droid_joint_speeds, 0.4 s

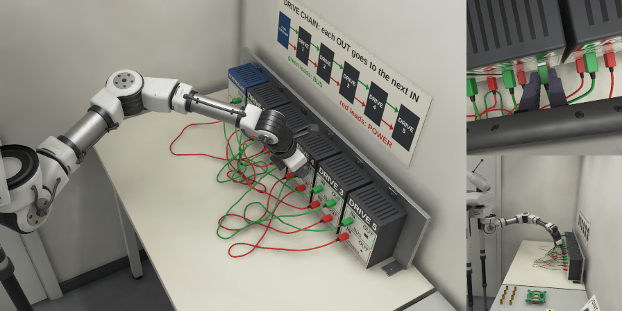R joints -38 102 97 85 -79 -66 -55, 921 -36 116, 48 3 -88, 5 -100 0, 14. Torso joints 611. Base. Camera 337 -820 1053, 32 66 -68, 90 -43 1

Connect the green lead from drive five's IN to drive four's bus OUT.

[0.03, 0.02, 0.04, -0.06, -0.03, 0.04, 0.02, 1.00, 0.000, 0.000, 0.000, 0.000]
